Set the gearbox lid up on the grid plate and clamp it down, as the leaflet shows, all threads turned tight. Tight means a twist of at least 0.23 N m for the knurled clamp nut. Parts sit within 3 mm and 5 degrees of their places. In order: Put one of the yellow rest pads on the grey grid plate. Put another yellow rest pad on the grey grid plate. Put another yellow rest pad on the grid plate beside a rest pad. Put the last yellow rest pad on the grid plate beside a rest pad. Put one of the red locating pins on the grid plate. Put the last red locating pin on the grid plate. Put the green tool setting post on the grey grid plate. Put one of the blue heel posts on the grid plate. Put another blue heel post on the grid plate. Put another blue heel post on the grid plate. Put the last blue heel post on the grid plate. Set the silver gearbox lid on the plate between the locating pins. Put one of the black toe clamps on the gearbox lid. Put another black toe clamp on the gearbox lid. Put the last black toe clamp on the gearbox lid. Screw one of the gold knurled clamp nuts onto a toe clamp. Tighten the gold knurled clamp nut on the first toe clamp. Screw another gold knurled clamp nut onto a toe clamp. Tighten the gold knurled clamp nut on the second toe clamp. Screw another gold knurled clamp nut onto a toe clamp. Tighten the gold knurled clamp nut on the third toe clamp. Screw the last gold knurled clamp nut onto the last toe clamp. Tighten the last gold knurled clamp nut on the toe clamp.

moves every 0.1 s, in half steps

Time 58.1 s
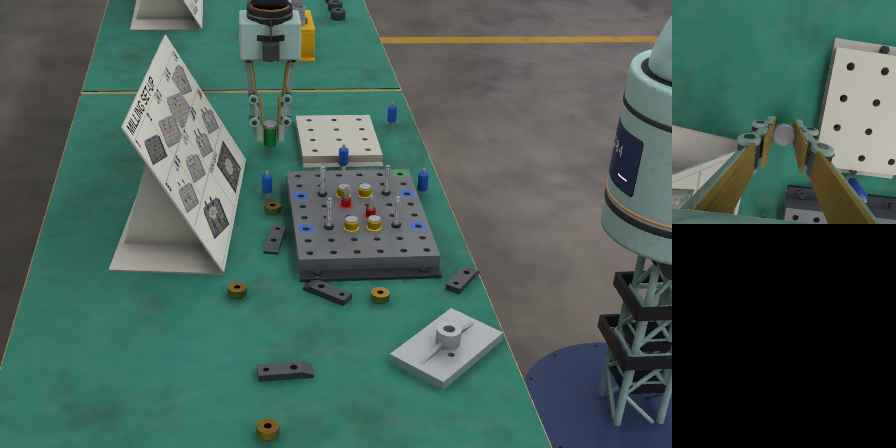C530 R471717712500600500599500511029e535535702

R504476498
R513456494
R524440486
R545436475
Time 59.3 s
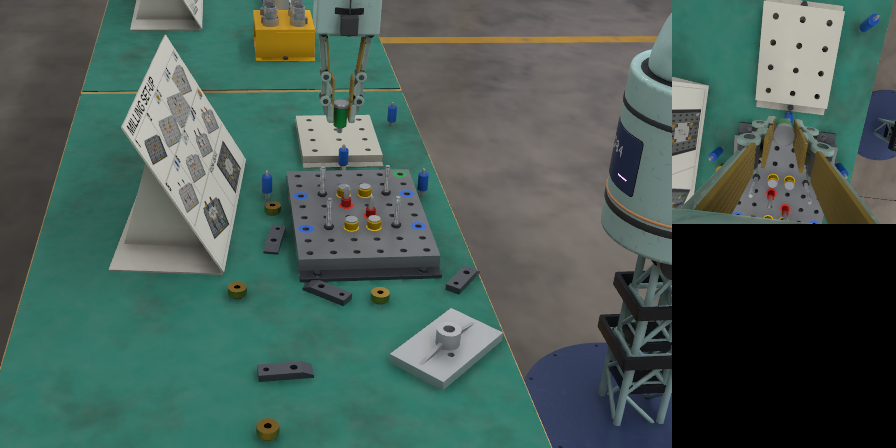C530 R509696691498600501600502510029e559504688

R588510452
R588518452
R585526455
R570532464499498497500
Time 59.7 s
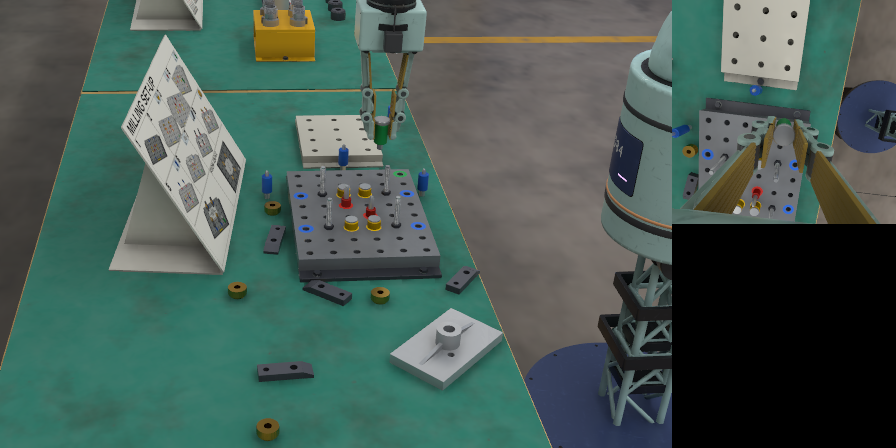C530 R528700681499600501600501509029e561502680

R553536473
R531534483
R513524494
R504512500
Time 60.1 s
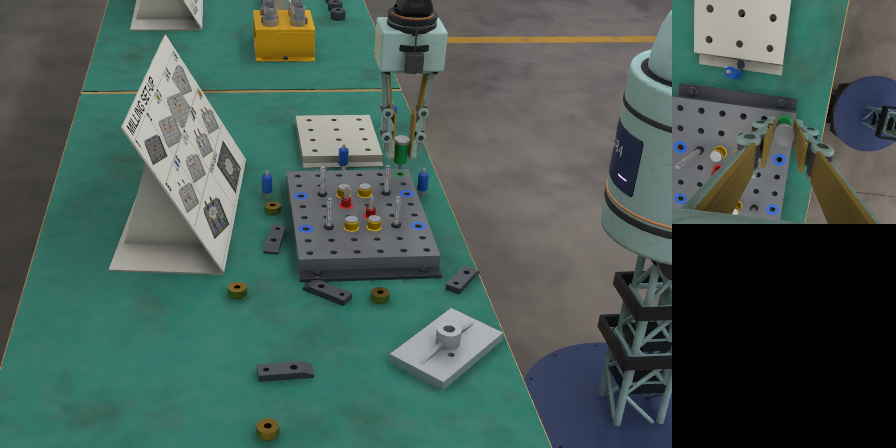C530 R536707677500600501599500511029e557506677

hold
hold
hold
R501504498
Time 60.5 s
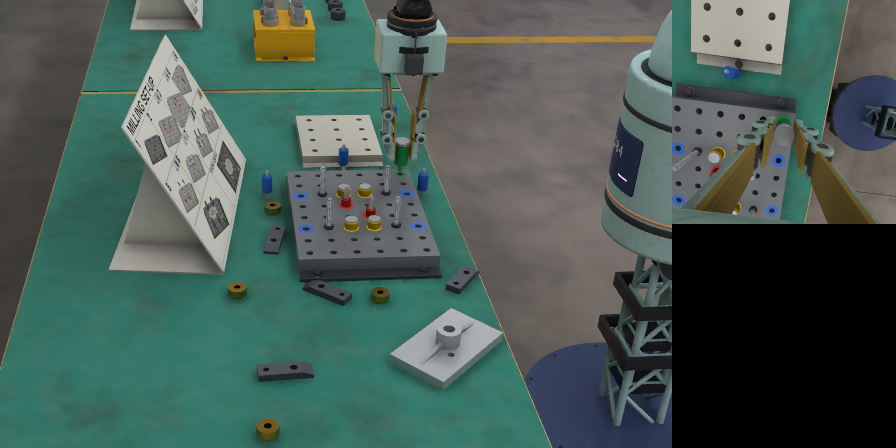C530 R536708677500600500599500510029e556507677

R499510497
R498514499
R500512500
R500512500
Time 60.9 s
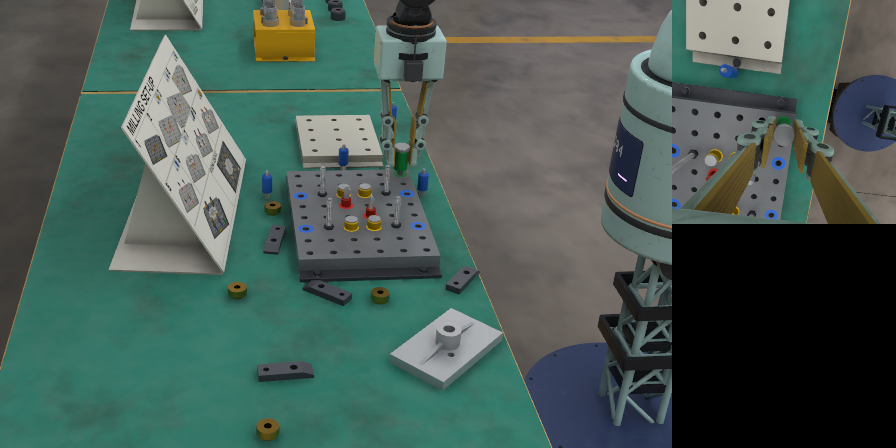C530 R536711676500600500599500510029e554509677

R500514500
R500512500
R500508500
hold
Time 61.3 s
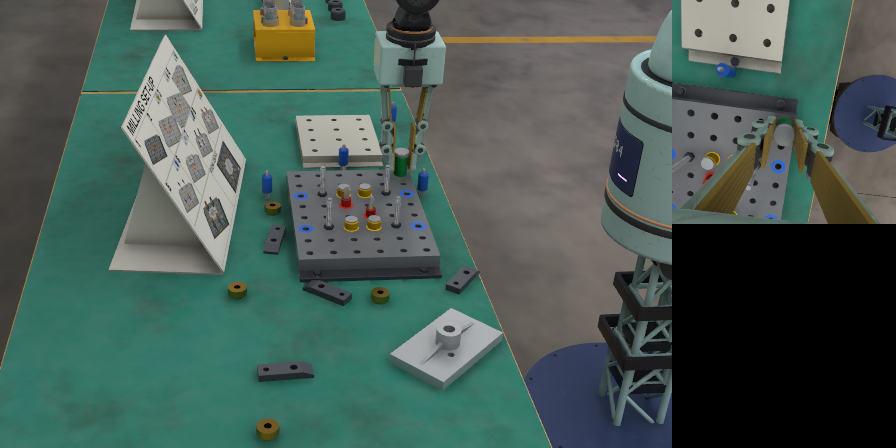C530 R536713676500600500599500510029e551512677

hold
R500502500500500500514
hold
hold
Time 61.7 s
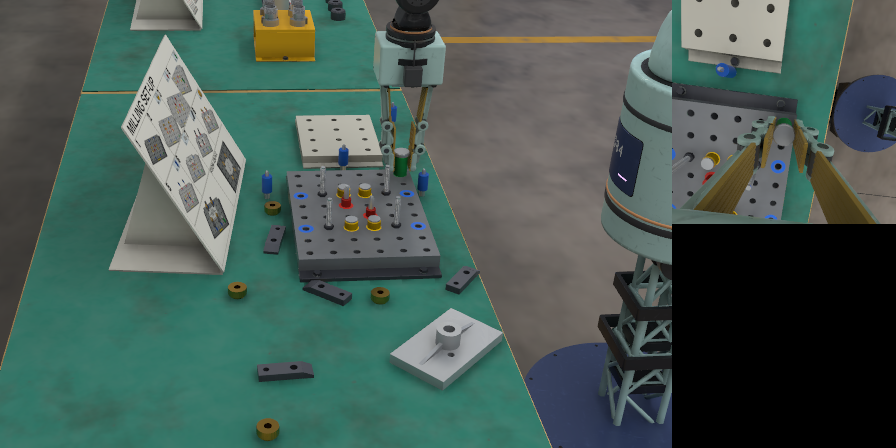C530 R536713676500600500599500510033e551512677

hold
hold
hold
R500492500
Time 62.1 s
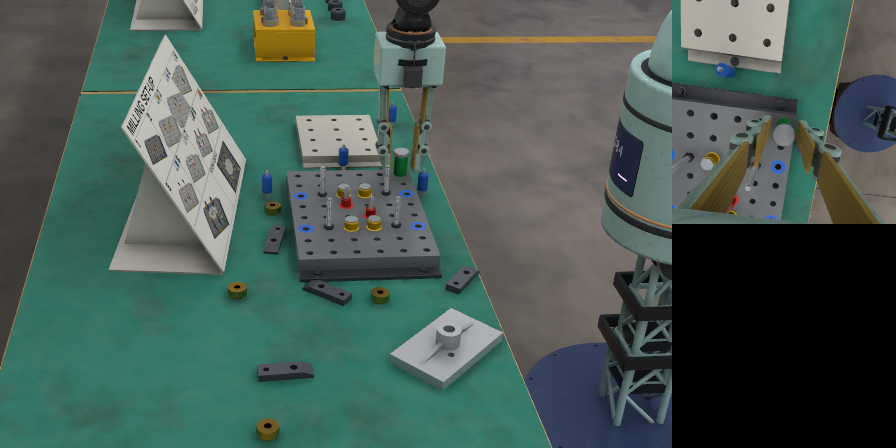C530 R536713676500600500599500510043e551512677

R500482500
R500466500
R500448500
R500442507500496500500
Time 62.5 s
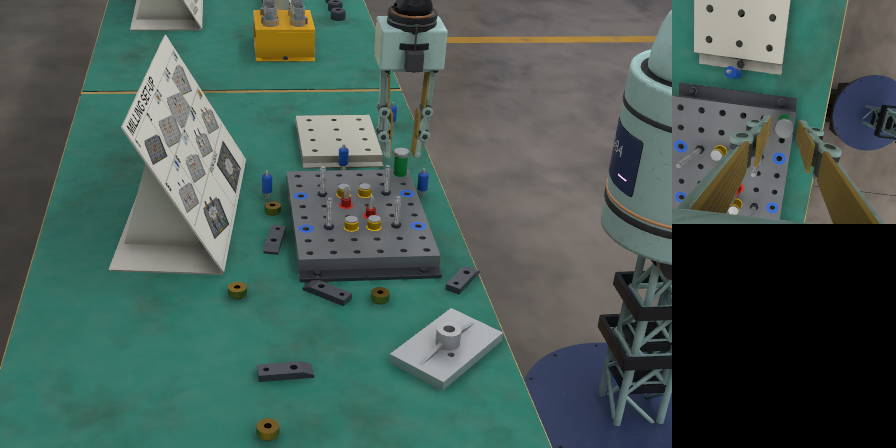C530 R536706676500600500599500510043e558505677

R502452517500492500500
R498466538498486499495
R498474563499480497500
R499484581501474498500
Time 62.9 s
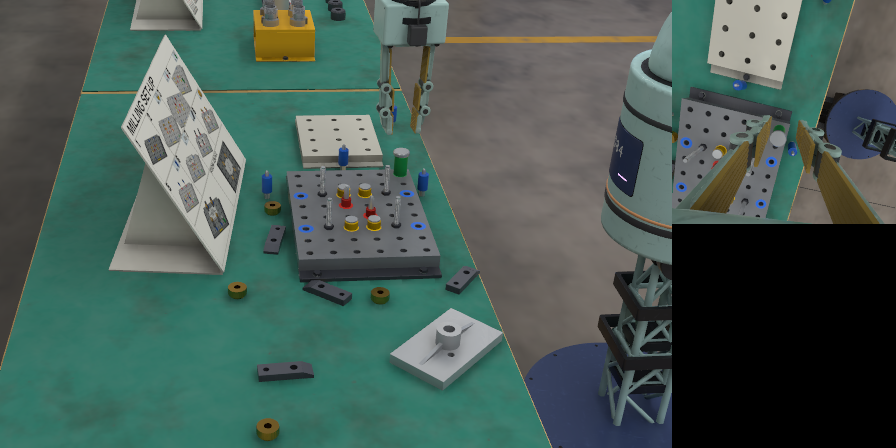C530 R536697687500600499597500524040e565498684

R498492587501468498500
R497498593502468501500
R497504596502468501500
R499508592504468500500
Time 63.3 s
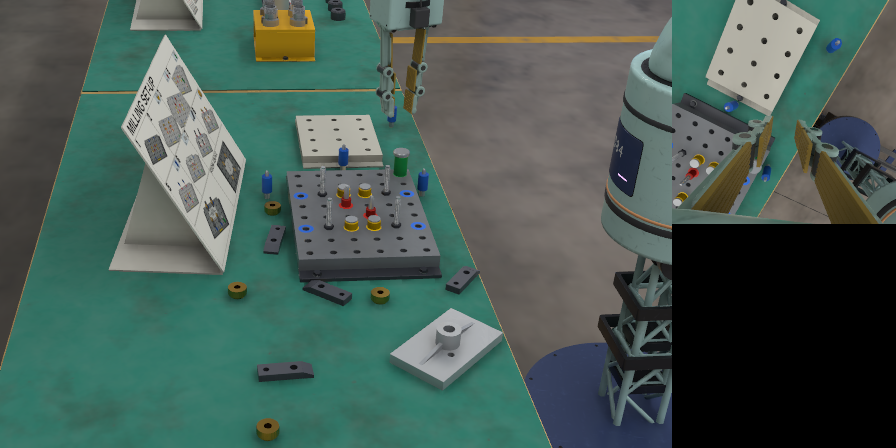C530 R535697707500600498588501547038e567498700

R498510591504466500500
R499512592504466500500
R499514592504468500500
R499518590504468500500
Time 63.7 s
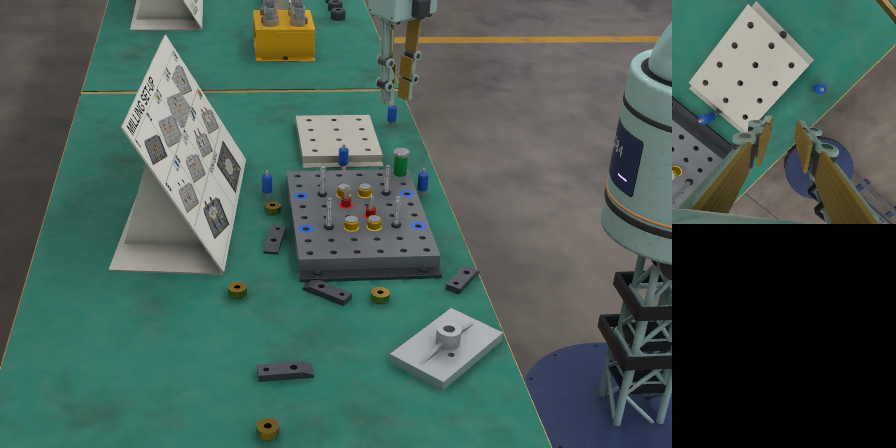C530 R535699727500600498573502568038e568501716

R499518590504466500500
R499520585504468500500
R500520574504472500500
R500520556504480500500
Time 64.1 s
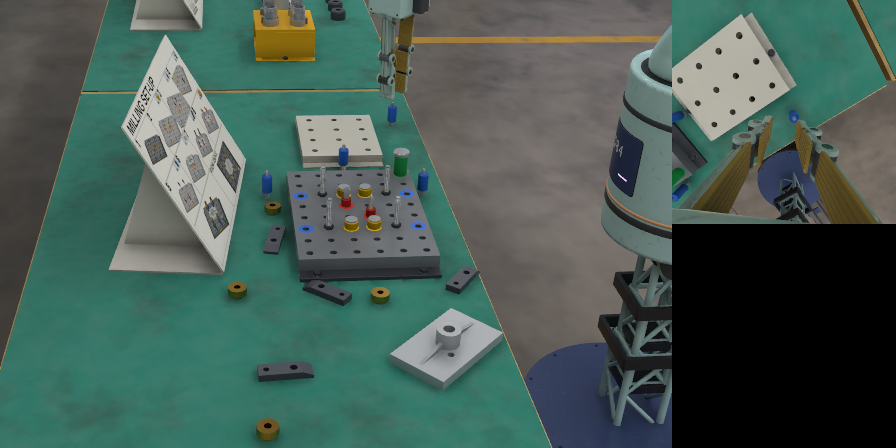C530 R535703744500600498556502583038e568506729

R500516535504488500500
R499512518504494500500
hold
R500502500503500499500
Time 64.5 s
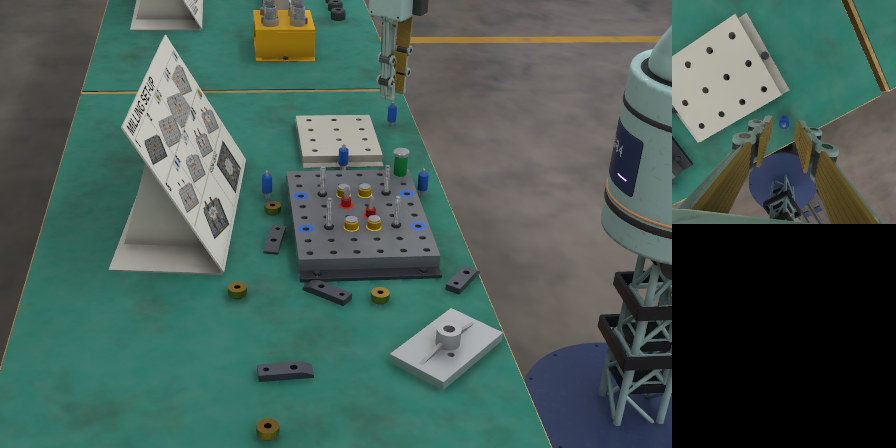C530 R535706748500600499552501585038e567508733

hold
hold
R500506500
R500516500
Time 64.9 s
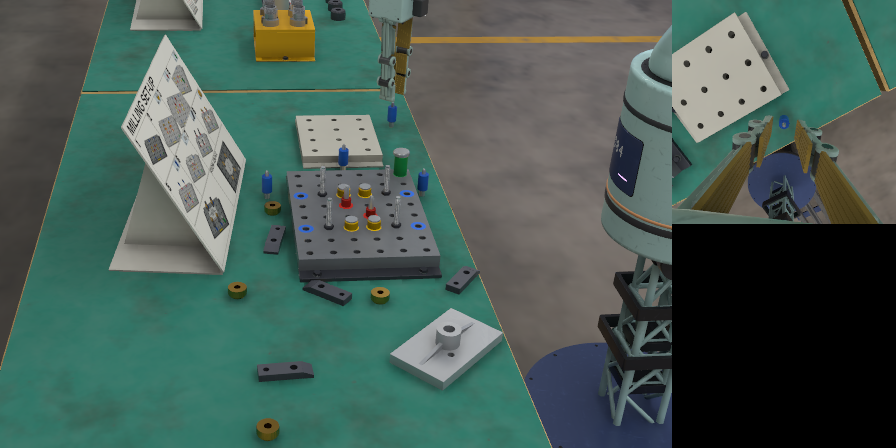C530 R535707748500600500552500585038e566509733

R501530498
R504542498
R503548499
R500546500
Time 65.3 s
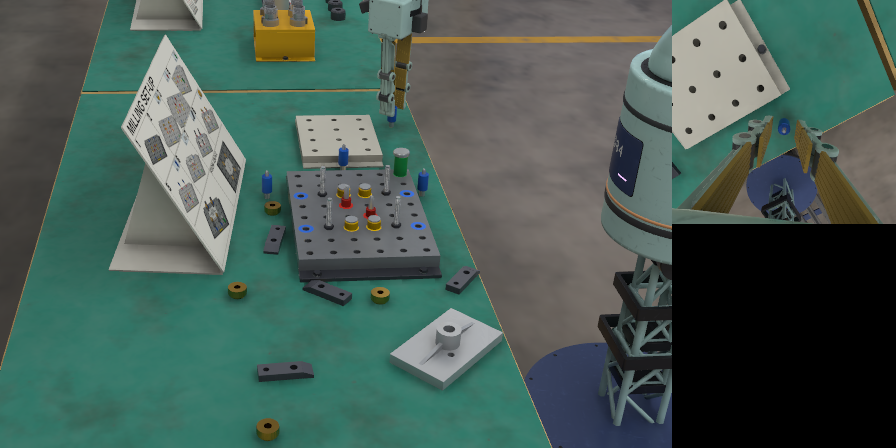C530 R535716748500600500552500585038e561515735

R500534500
R500520500
hold
hold
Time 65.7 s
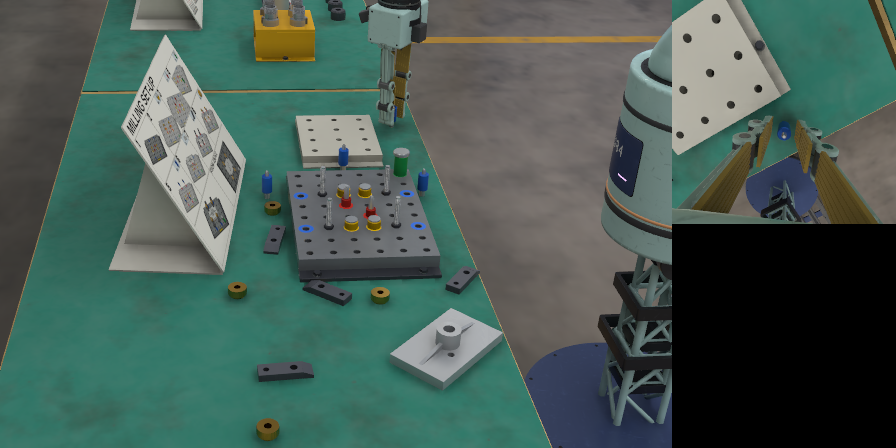C530 R535720748500600500552500585038e557520737

R500500500
R500500500500500500462
R500500500
hold
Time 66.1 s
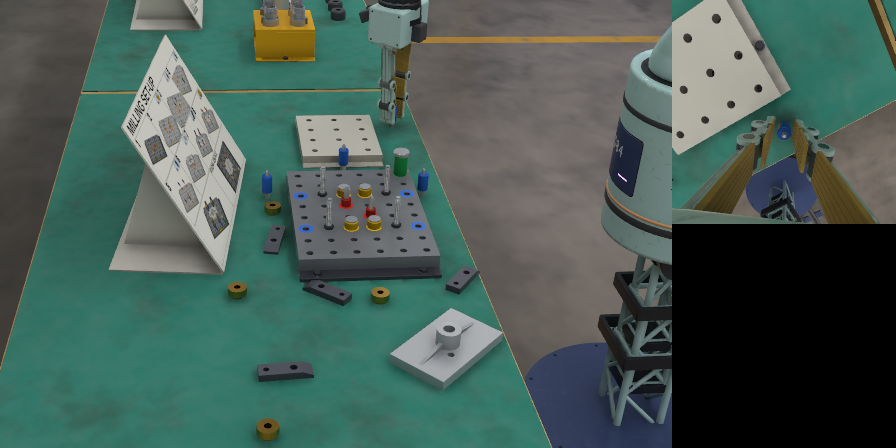C530 R536720748500600500552500585024e557520737

hold
hold
hold
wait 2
R501490498
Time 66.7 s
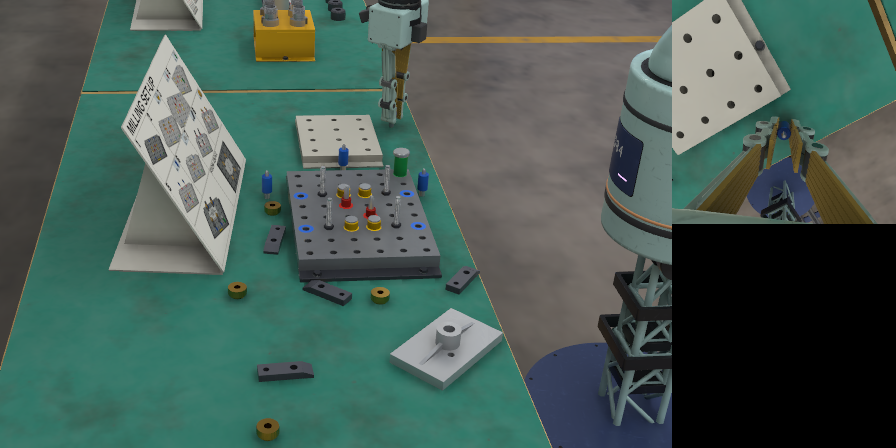C530 R535720748500600500552500585019e557520737

R501478494500498500500
R500460479500496500500
R500450461500492500500
R501444438500488500500
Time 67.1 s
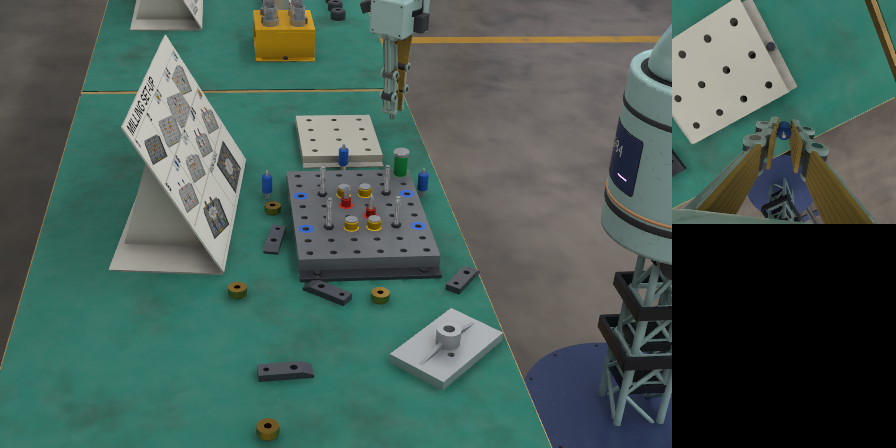C530 R536712743499600500549500587019e561513731

R503448423498486499500
R504456414499484497500
R504462410499484497500
R503468407497482498500
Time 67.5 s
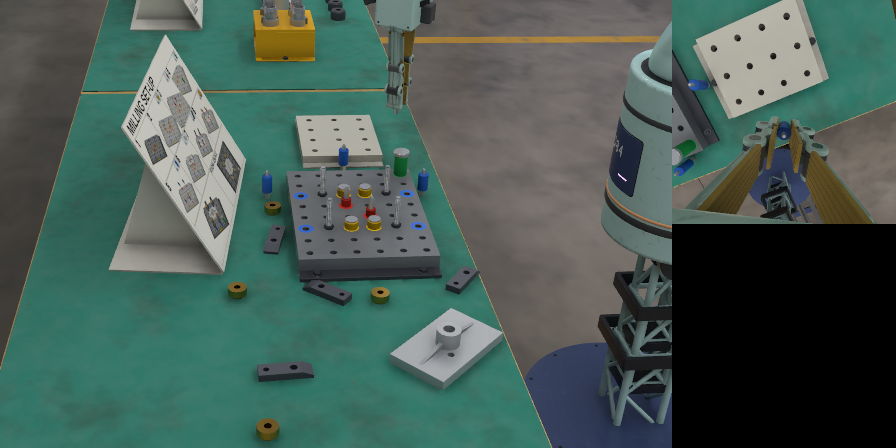C530 R536702724500600502539499592019e565503714

R505474405497480498500
R502478406496480500500
R503482404497480498500
R504486403497480498500
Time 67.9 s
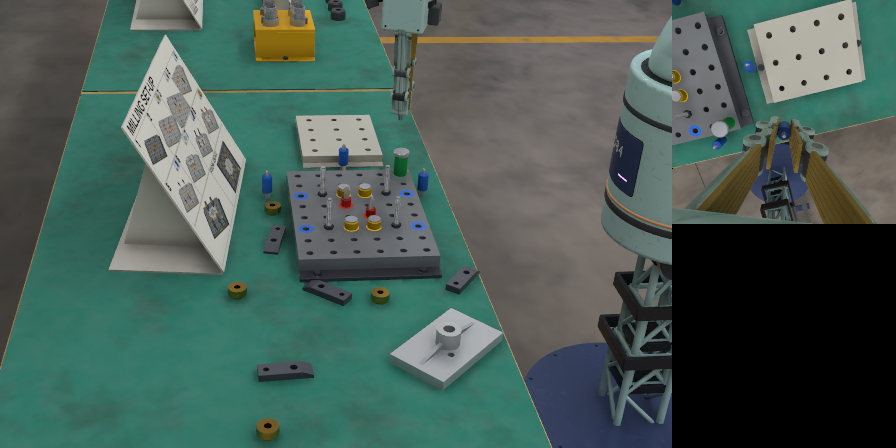C530 R537697706500600502526498596019e567498697

R504490403496480500500
R504494403496478500500
R504500403496478500500
R504508403497480498500
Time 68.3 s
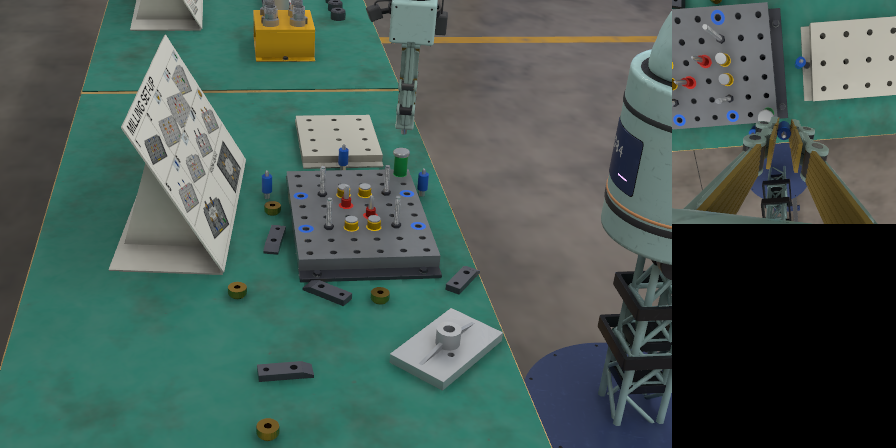C530 R537695682499600502509498600019e568496681

R505516405497480498500
R502528409496480500500
R503538416496482500500
R502546437496486500500
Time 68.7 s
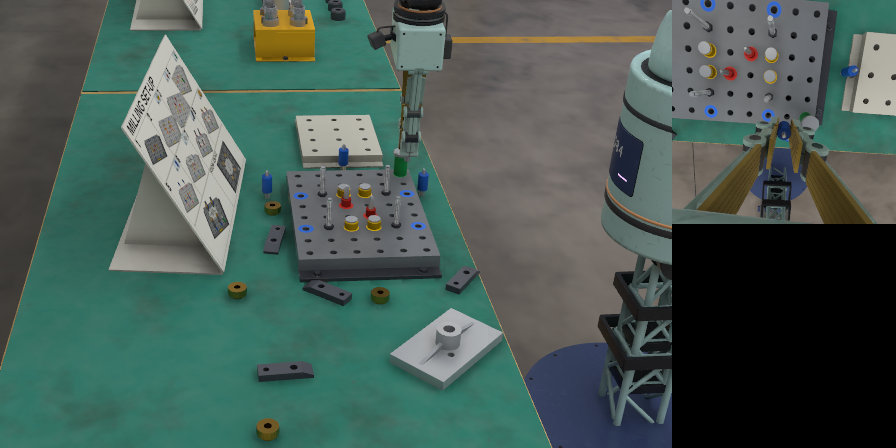C530 R538700662500600502494498600019e564501665

R501552459496490500500
R500544479
R501530491
R501514498
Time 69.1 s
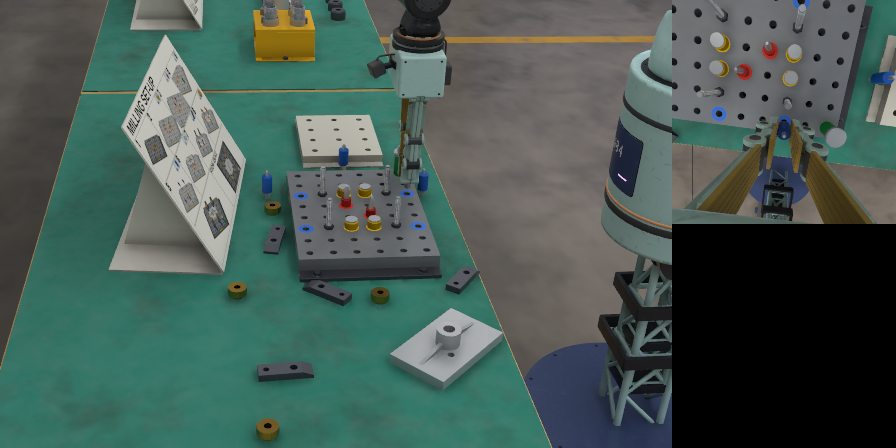C530 R538710656501600500489500599019e556508660

hold
hold
R502506501
R503512502
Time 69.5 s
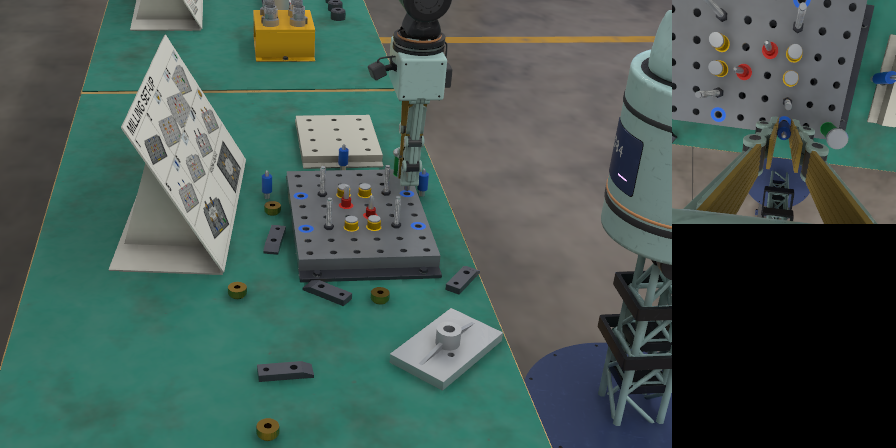C530 R538711656500600500489500599019e556509660

R501514503
R499514502
R500516500
R500516500
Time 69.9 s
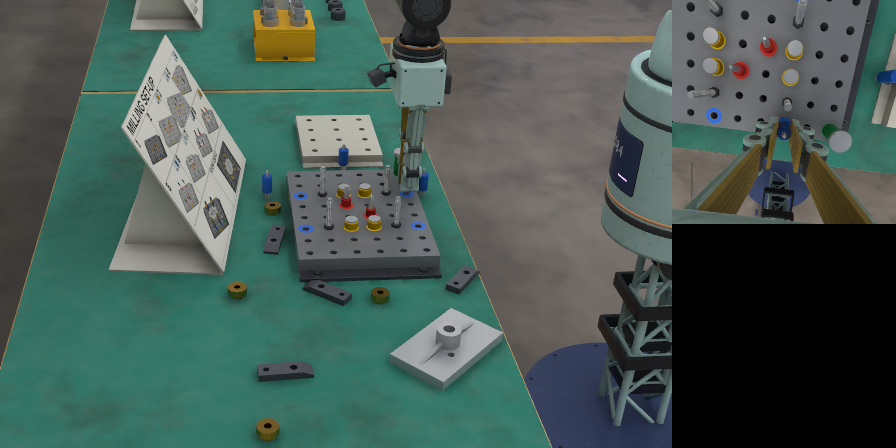C530 R538714657500600500490500599019e553512659

R500512500
R502508501
hold
hold
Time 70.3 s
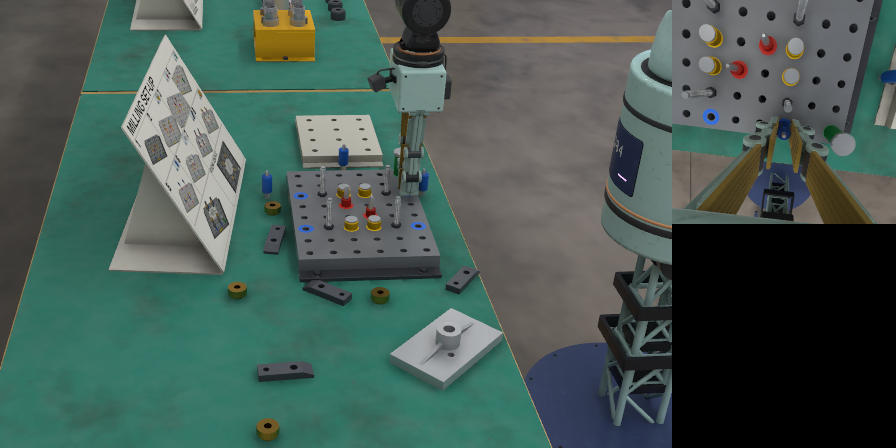C530 R538716657500600500489500599019e551514659

R500502500500500500512
hold
hold
hold
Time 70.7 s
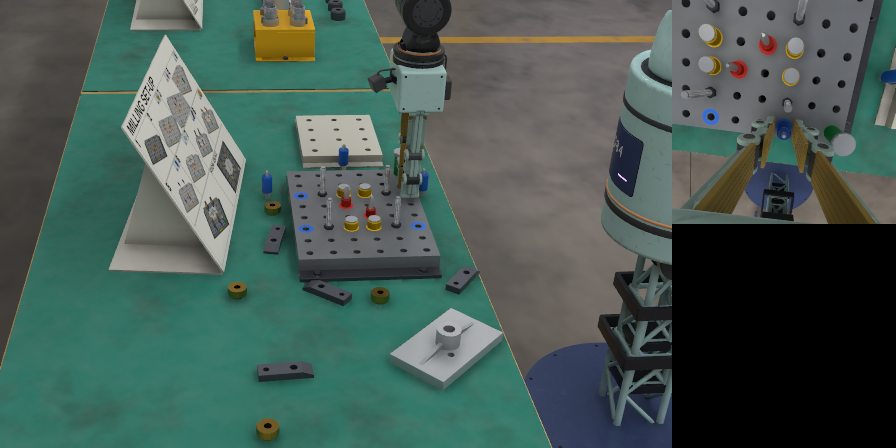C530 R538716657500600500489500599031e551514659

R500498500
R500488500
R500476500
R500454500
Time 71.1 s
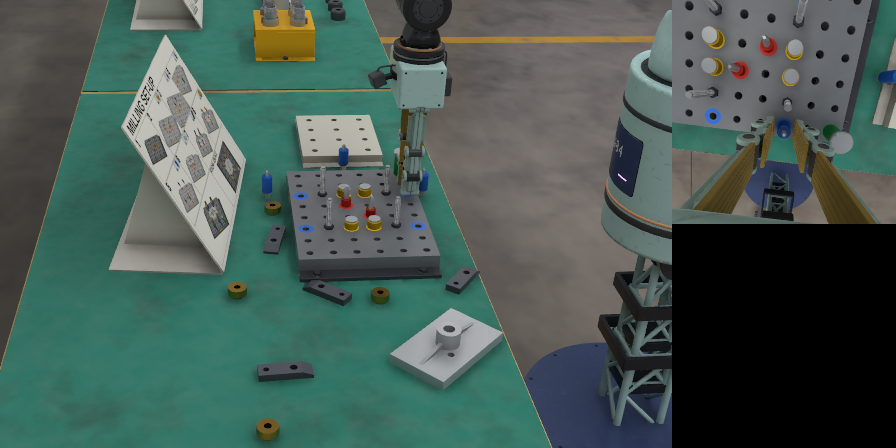C530 R538713657500600500489500599031e553512660

R497438501500500500507
R486432501
R468438502
R447450504
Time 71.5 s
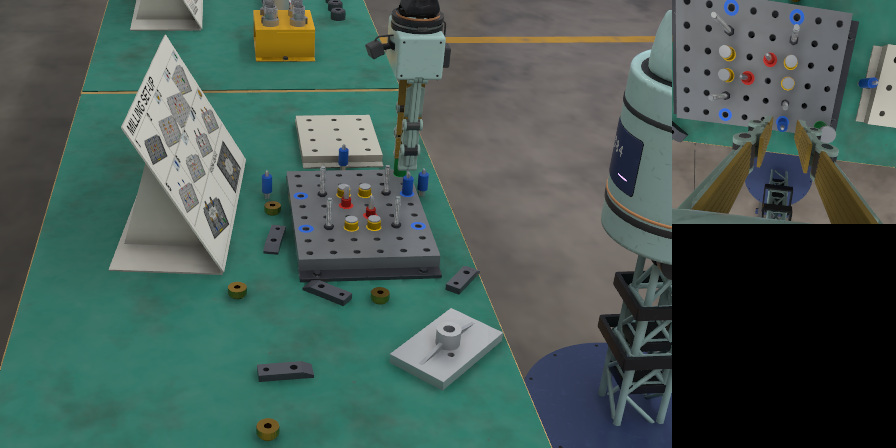C530 R535699657499600500489500599038e565500662

R427462506
R408478506
R398490508
R395502508
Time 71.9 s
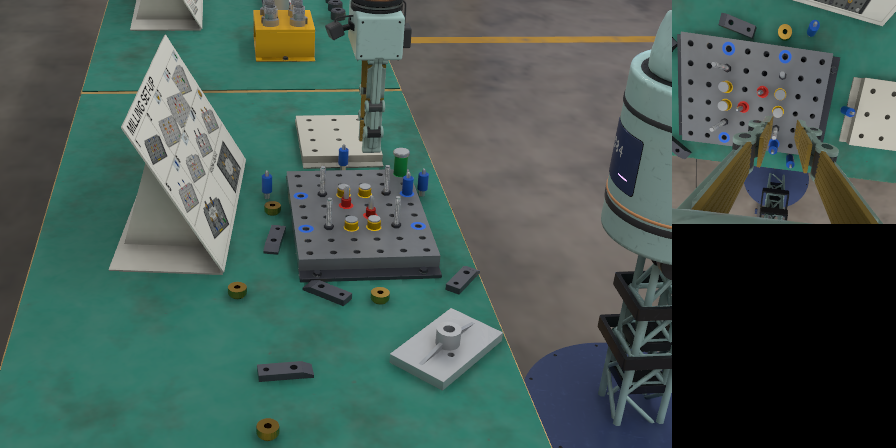C530 R517693658501600500489500599038e564501666

R396512507
R396518507
R398524508
R400528509
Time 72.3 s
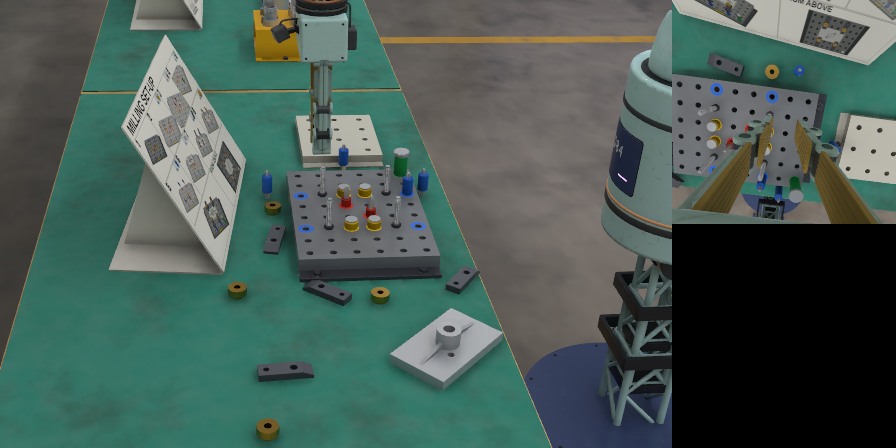C530 R497696660502600500489500599038e553511668

R403532508
R414532505
R430530505
R454526503
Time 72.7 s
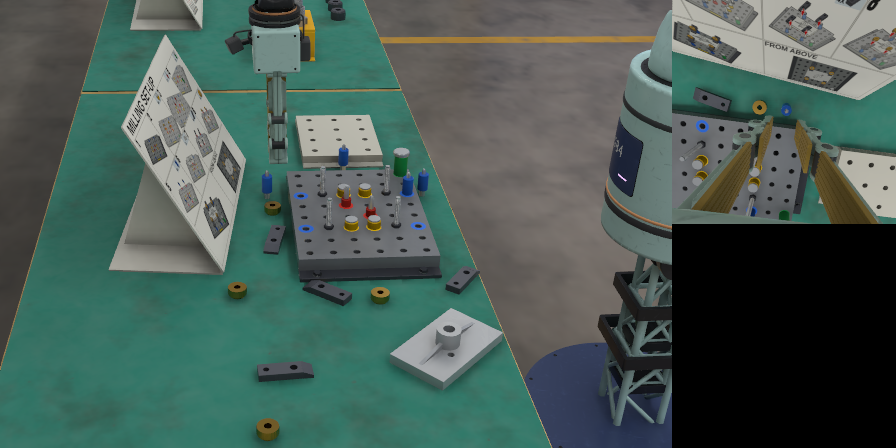C530 R475703662502600500489500599038e542523669

R474520501
R488510500
hold
hold
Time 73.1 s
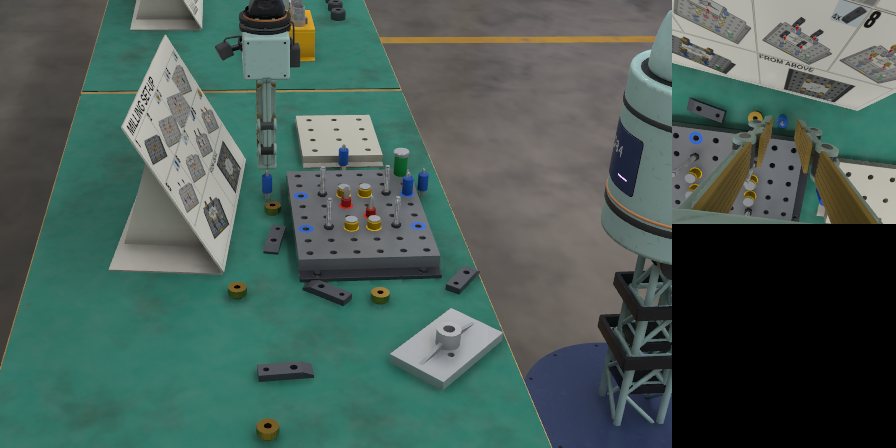C530 R472705662501600500489500599038e540525669

hold
R501508498
R501518498
R501532498
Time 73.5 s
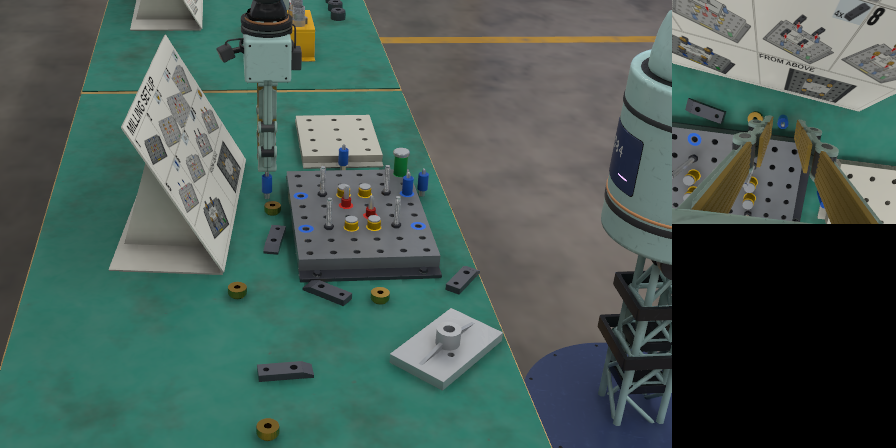C530 R472707662500600500489500599038e540526669

R502542497
R500548496
R501546498
R500534500
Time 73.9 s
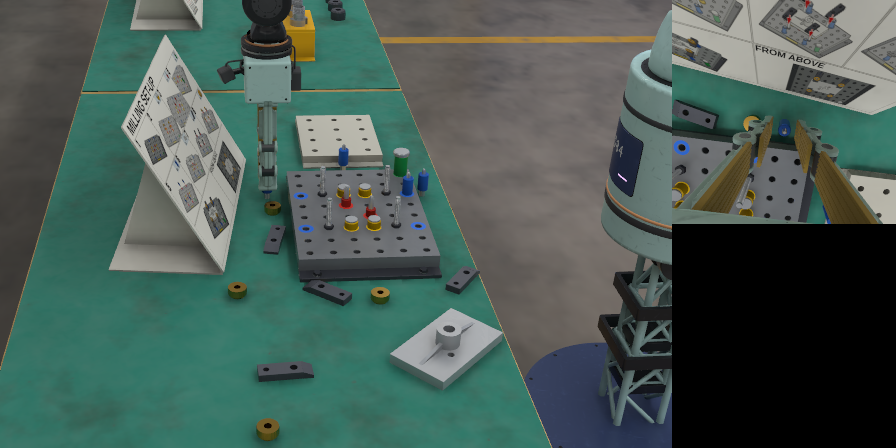C530 R472717661500600500489500599038e535533668

R500518500
R500508500
hold
hold
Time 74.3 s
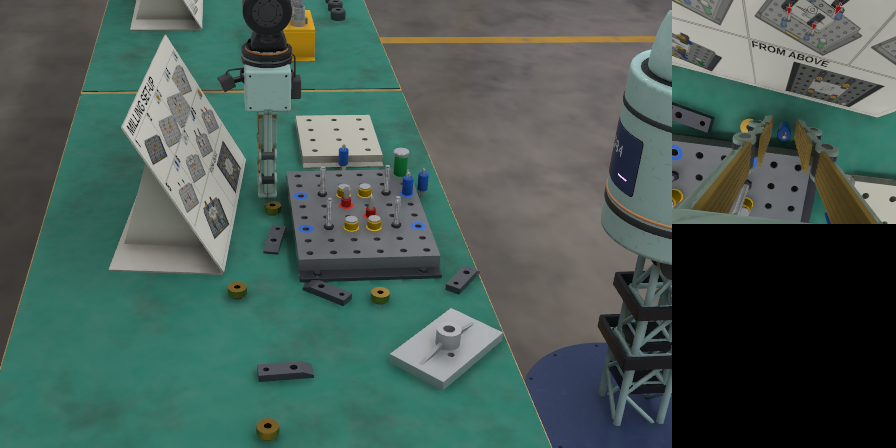C530 R472720661500600500489500599038e534535668

R500500500500498500462
hold
R500500500500500500500
hold
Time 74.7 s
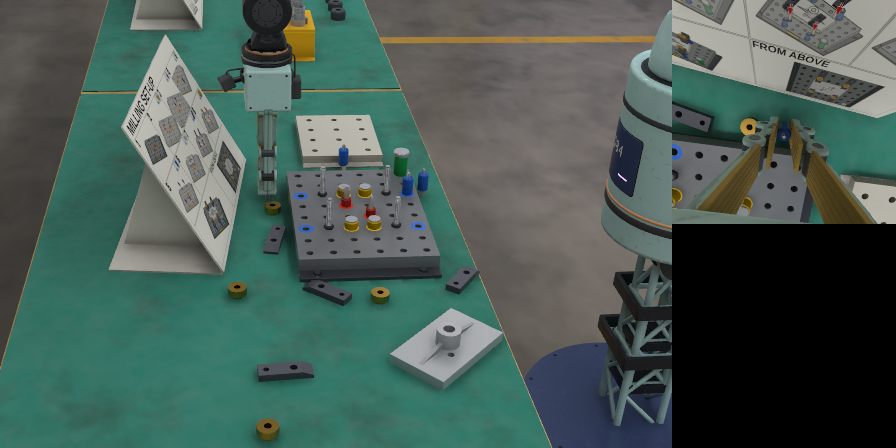C530 R472720661500600500489500599019e534535668

hold
hold
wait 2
R500490500
R503478499
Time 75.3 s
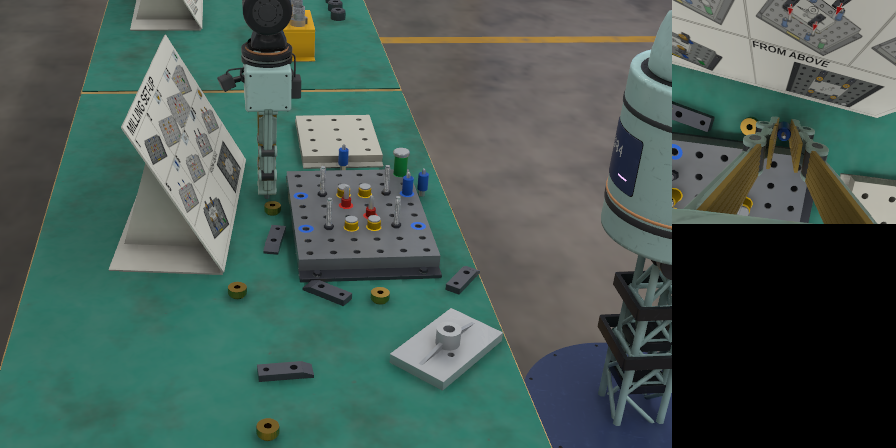C530 R472719661500600500489500599018e534534668

R513462494
R521454487
R536456477
R549468468
